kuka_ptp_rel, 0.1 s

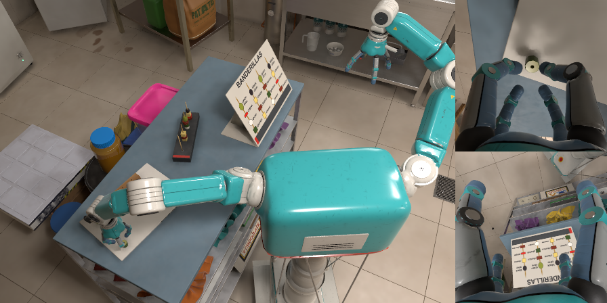R joints 116 55 -69 78 -62 115 146, 439 -204 436, 0 0 -100, 0 100 0, 126, tips 0 -73 123, 72 0 123, 0 72 123, -72 0 123. L joints 54 138 -120 95 -44 44 -35, 9 725 70, 1 -1 -100, 89 46 0, 33, tips 0 23 123, 24 0 123, 0 -23 123, -23 0 123. Torso joints 482. Base. Camera -608 288 1313, 62 2 -78, -3 -100 -5

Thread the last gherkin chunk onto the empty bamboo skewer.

L: PTP_REL {A1 0.09, A2 -0.06, A3 -0.21, A4 -0.06, A5 0.08, A6 -0.10, A7 -0.12}
L: GRIP(33.2)
